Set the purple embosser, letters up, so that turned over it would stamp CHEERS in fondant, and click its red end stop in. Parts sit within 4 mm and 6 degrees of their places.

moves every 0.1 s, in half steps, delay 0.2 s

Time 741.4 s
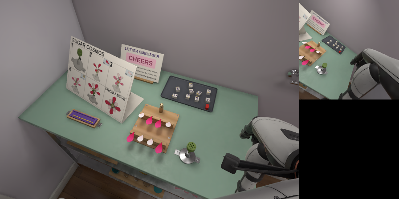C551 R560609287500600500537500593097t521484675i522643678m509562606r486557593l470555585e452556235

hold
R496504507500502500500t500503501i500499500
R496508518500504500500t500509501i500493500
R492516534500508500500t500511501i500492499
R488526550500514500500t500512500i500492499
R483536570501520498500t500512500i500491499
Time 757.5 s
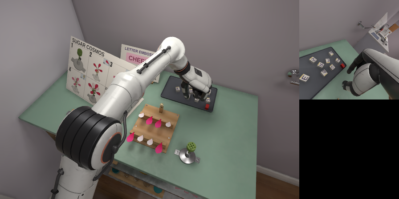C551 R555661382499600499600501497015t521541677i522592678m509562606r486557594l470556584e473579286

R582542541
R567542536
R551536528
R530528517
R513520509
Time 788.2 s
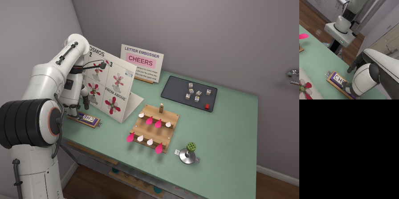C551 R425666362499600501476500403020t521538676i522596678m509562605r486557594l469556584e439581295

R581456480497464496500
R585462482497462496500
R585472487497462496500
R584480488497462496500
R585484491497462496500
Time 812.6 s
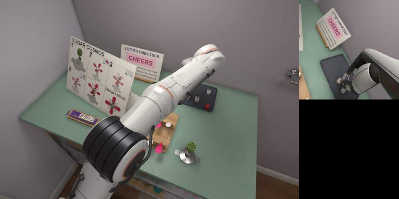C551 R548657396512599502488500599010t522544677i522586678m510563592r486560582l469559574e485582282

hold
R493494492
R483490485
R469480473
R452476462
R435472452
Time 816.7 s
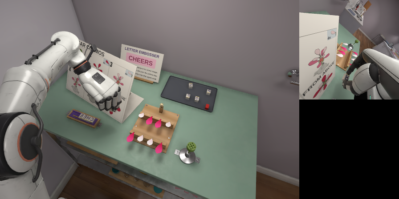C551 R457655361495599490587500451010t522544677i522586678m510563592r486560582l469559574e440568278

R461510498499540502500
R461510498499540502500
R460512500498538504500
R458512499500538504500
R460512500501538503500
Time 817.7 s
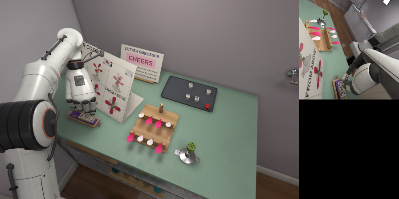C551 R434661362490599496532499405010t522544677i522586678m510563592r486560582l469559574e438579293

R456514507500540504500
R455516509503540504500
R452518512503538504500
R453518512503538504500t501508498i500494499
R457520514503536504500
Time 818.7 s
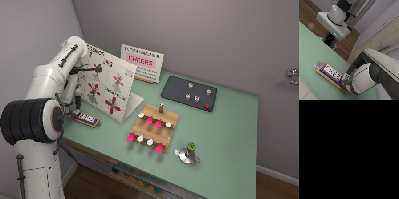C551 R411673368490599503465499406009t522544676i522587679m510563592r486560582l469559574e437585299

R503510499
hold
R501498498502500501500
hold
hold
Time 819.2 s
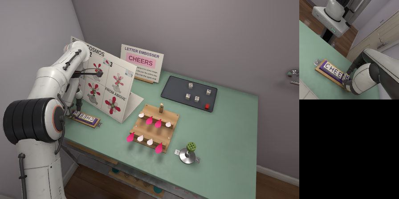C551 R410677369489599504462499408009t522544676i522587679m510563592r486560582l469559574e438586299

R501504498
R502510496500498500500
R504512496
R507510495
R510506494
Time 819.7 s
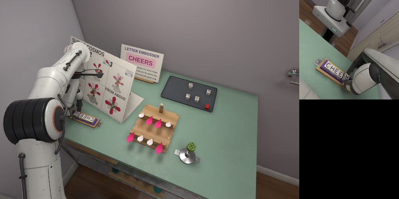C551 R410679369489599504462500407009t522544676i522587679m510563592r486560582l469559574e438586300

R512500495t501505499i501494498
Rt500502500i500498500
R504498497t500499500i500501500
Rt500499500i500501500
Rt500498500i500502500
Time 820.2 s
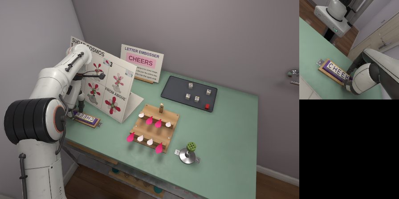C551 R412680368489599504462500407010t521544677i522588679m510563592r486560582l469559574e438585299

Rt500498500i499503500
Rt500495500i499507500m500500502r500499502l500499502
Rt500495500i499507499m500501505r500500505l500498505
Rt500498500i500504499m499500506r500499505l500499505
Ri500500499m499500506r500500505l500500504
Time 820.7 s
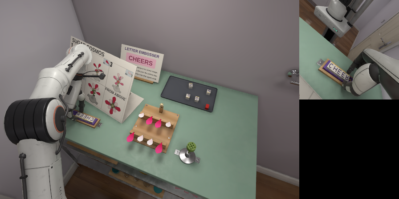C551 R412680368489599504462500407018t521539677i521594679m510563593r486559583l469558575e438585299

Rl500500502
Ri500499500m500500503r500500503l501500502
Rm500500503r500500503l501500502
Rm500500503r500500503l501500502
Rm500500503r500499502l500499502
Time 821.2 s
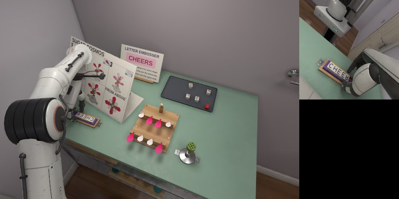C551 R412680368489599504462500407020t521538677i521596678m509562601r486559590l469557581e438585299

Rm500500503r500499502
Rl500499501
R502498496m500500502r500499501l501499501
R504498497
R504498497
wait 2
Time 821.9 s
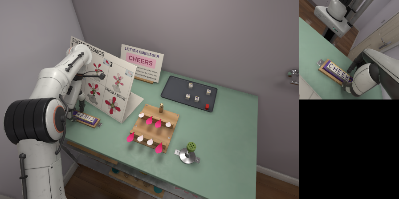C551 R412680368489599504462500407019t521538677i521596678m509562605r486557594l470555584e438585299

R501492498
R502484496
R502474496502498501500
R504466497502496501500
R507468495500492500500
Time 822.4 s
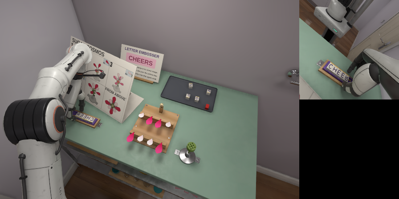C551 R412678368489599504462500407019t521538677i521596678m509562605r486557594l470555584e439585299

R513474493498488499500
R512484495500490500500
R509490496500494500500
hold
hold
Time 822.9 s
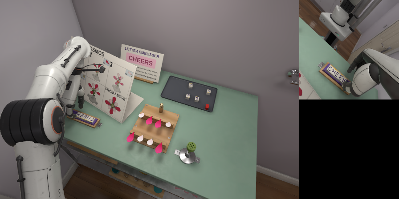C551 R414672367488599504470500405019t521538677i521596678m509562605r486557594l470555584e439583297

hold
R504494496500496500500
R513490493500492500500
R522484491501486498500
R532478489501478498500
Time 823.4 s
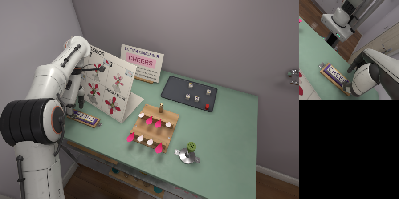C551 R415671367488599503472500404019t521538677i521596678m509562605r486557594l470555584e439583297

R541472489498470499500
R550470489498466499500
R552470490499462497500
R552470490500460496500
R551472492498460495500
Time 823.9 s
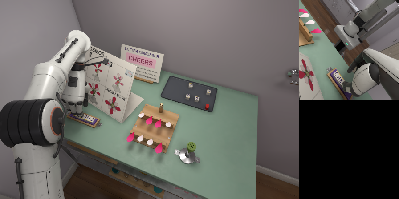C551 R426665364487599501497501400019t521538677i521596678m509562605r486557594l470555584e440582296

R550474494498460495500
R549476496498462495500
R547476495498462495500
R547476496501460494500
R547476499501460494500
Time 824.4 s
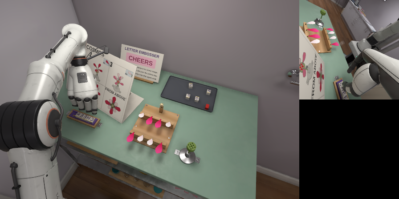C551 R439657363489599497533501406019t521538677i521596678m509562605r486557594l470555584e440579293

R546476498501462494500
R545478500500460496500
R545476500502460496500
R545478500502462496500
R547478501503460495500
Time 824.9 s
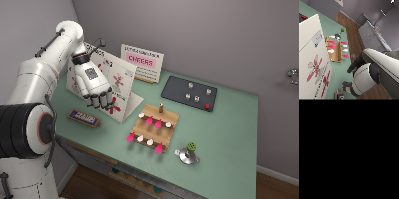C551 R452652364493600495565500424019t521538677i521596678m509562605r486557594l470555584e441574287

R546478503504460496500
R543478504504462497500
R543478504504462497500
R545478504504460497500
R545480504504460497500
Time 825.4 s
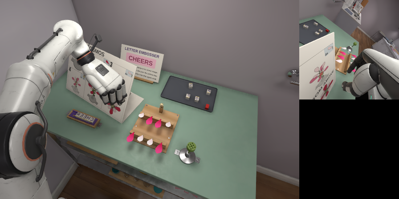C551 R464646365497600495588501453019t521538677i521596678m509562605r486557594l470555584e442568278

R545480504504460497500
R544480506504462497500
R546480507504462497500
R545482509503462499500
R545482509503460499500
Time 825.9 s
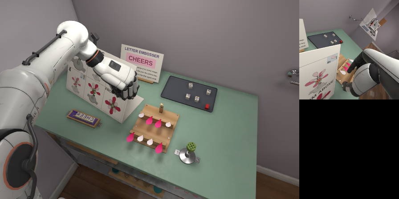C551 R476642367499600496599500488019t521538677i521596678m509562605r486557594l470555584e445563267

R544482511503460499500
R544482511503462499500
R546484512503462499500
R546484512503460499500
R546484512503460499500
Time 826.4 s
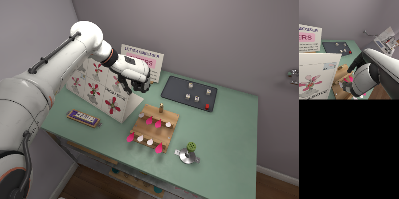C551 R488638371500600496597501524019t521538677i521596678m509562605r486557594l470555584e448560259

R547484514503460499500
R548486515503462499500
R547486517503462499500
R547488517503462499500
R548490520503460499500
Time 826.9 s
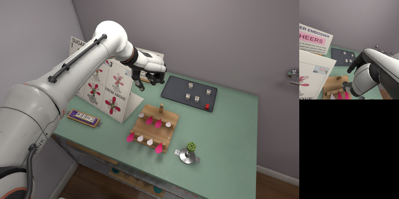C551 R500634376502600496581501558019t521538677i521596678m509562605r486557594l470555584e450559254

R550490521501460498500
R549492522502462496500
R550492525502462496500
R552496526502462496500
R553498529502462496500
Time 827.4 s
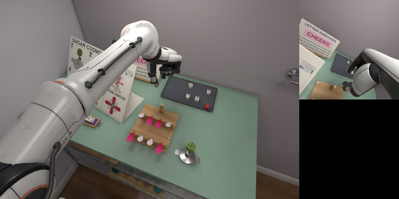C551 R513632382505600496555501584019t521538677i521596678m509562605r486557594l470555584e455560258

R554500531500460496500
R555502534500462496500
R559508538503462495500
R563514543503464495500
R572526554501478494500
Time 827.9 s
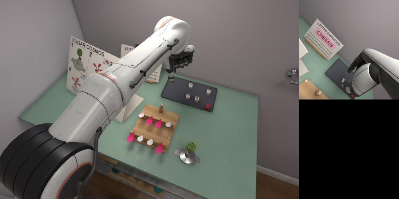C551 R528633391510599496522501598019t521538677i521596678m509562605r486557594l470555584e466566268

R574538562502494492500
R572552567503500490500
R563560565503500490500
R556574562503500490500
R547584557502500492500
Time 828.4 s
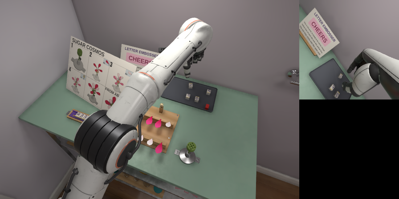C551 R546642407517599498508501600019t521538677i521596678m509562605r486557594l470555584e480582286

R536592549502502492500
R528596543504502493500
R516584530503500495500
R507568517
R503546508504500497500
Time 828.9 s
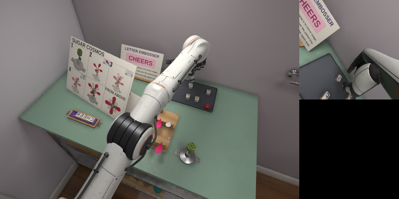C551 R557666420522597497508501600019t521538677i521596678m509562606r486557594l470555584e489605300

R501530503
R500512500
hold
hold
hold
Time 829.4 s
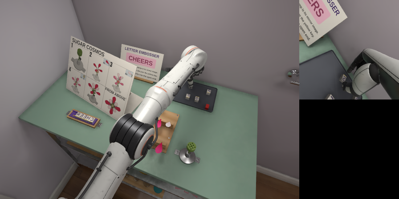C551 R558676422524597498508500600019t521538677i521596678m509562605r486557594l470555584e490609302

hold
hold
R496498498
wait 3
R503504499
R506510501
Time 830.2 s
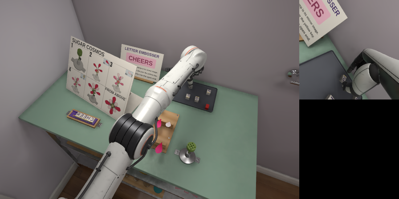C551 R558676422524597498508500600019t521538677i521596678m509562605r486557594l470555584e489608302

R507520499
R505524498
R503524499
R501516498
R499508497
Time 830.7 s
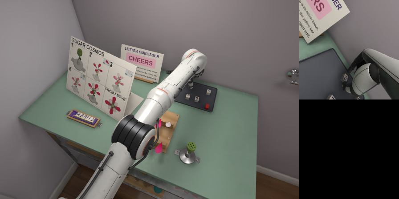C551 R559681422524597498508500600019t521538677i521596678m509562605r486557594l470555584e490611303

hold
hold
hold
Rt500503500i500497500
Rt500508500i500491500
Rt500512500i501487500
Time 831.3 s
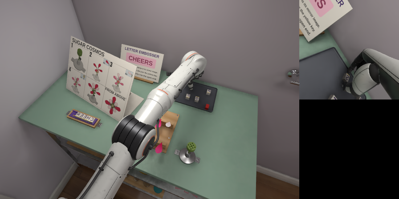C551 R559682422524597498508500600019t521538677i521596678m509562605r486557594l470555584e491611303

Rt500501499i500498499
Rt501504498i501496498m500500497r500500498l500501498
Rt501506498i501495498m500499495r500500496l501500496
Rr500500496l501501496
Rm500500495r500500496l501501496
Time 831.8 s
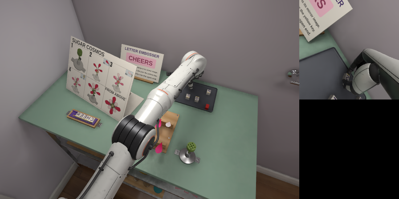C551 R559682422524597498508500600009t521544676i522588678m509562604r486557593l470556583e491611303

Rt500505499m500500495r500500496l501501497
Rm500500496r500501496l500501497
Rm500500496r500501496l500501497
R498496499m500500496r499501496l500501497
R499488497
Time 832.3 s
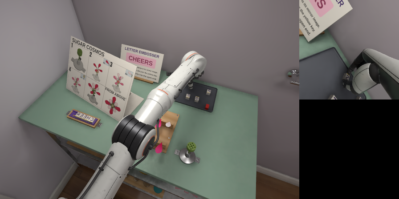C551 R559682422524597498508500600009t521545676i522588678m509562597r486557586l470557577e491611303

R499476497m500501497r499502498
R499456497
R498438495
R493416487499506502500
R487404480499512506500
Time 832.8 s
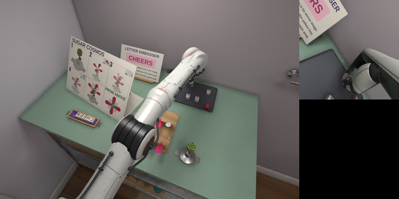C551 R559676422524597498508500600009t521545676i522588678m510563592r486559582l469558575e491611303

R478400469500518509500
R468406457500524513500
R454418448501530516500
R443434445500534518500
R432452439502532519500
